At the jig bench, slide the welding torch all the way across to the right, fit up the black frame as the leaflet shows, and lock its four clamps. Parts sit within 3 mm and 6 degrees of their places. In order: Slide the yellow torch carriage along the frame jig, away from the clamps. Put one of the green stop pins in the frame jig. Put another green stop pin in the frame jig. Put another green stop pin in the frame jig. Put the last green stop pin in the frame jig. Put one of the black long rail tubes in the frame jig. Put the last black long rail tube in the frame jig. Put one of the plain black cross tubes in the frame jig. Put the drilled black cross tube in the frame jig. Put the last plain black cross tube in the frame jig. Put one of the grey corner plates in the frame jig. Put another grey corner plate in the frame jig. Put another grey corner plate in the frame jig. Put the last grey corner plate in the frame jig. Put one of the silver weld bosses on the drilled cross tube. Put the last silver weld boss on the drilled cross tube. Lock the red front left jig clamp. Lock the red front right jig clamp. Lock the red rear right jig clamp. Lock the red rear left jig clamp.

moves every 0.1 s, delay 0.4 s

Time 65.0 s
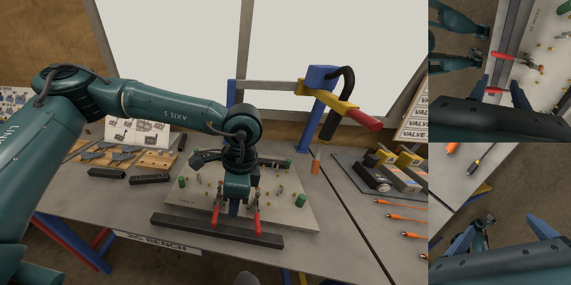C533 R633602246501600500576499434110e618554173 L515582307500600500516500599047e441518318

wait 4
L501500501
hold
hold
hold
L488507502
L476515504
L466521506
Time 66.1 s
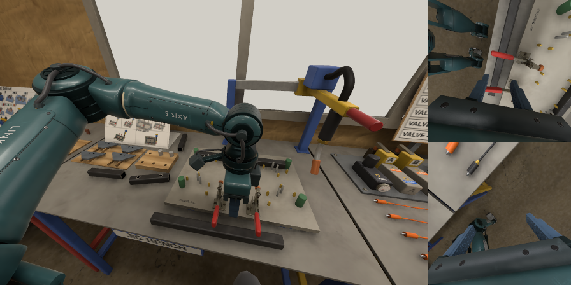C533 R633602246501600500576499434110e618554173 L516582308500600500516500599047e442518319

L461525506500501500500
L462528506
L466532505
L479538503
L490542501e496520503
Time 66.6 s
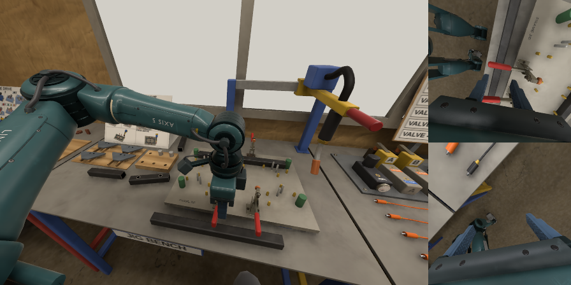C533 R633602246501600500576499434110e618554173 L507587309500600500516500599047e433521319

L498537500e504517505
L500529500e505513504
L500523499e504511503
L500518500500500500472e503509502
L500511500
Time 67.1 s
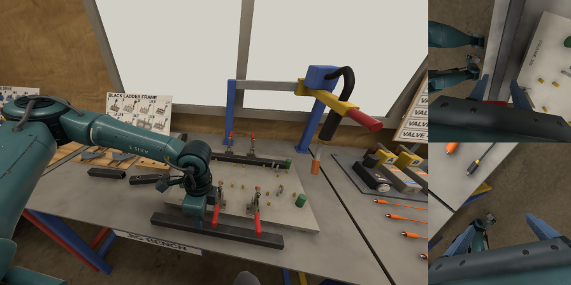C533 R633602246501600500575499434110e618554173 L493605312500600500517500599047e421531318

L501505500
hold
hold
hold
hold
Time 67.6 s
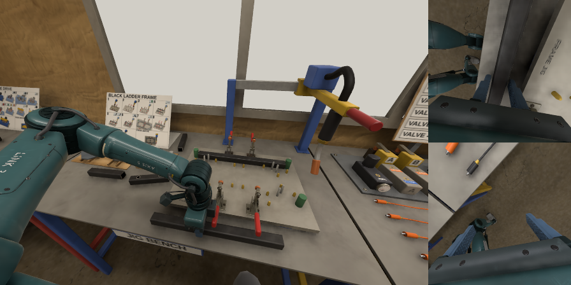C533 R633602246501600500575499434110e618554173 L493617311500600500517500599033e423537319

hold
L489501503
L478501504
L471501505
L474501504
L483501503
hold
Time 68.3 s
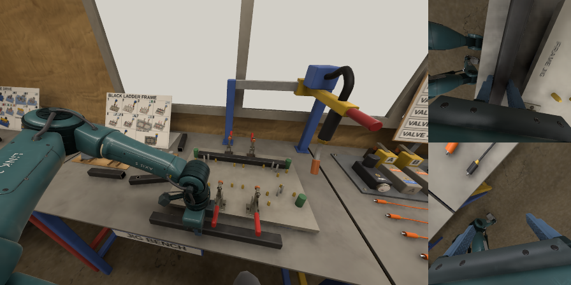C533 R633602246501600500576500434110e617554173 L491617312500600500518500598030e421537319

hold
hold
L499500500500500500510
hold
hold
L501499500
